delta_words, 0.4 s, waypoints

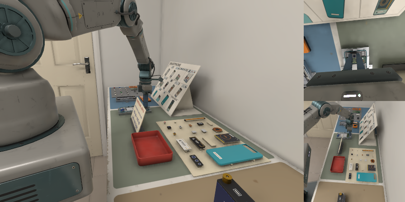R -33 285 881, 0 100 0, 26 0 -97, 12. Base. Camera 323, 0 29 96, 100 -1 0

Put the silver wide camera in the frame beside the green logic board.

R down 5 close 2 B500500500
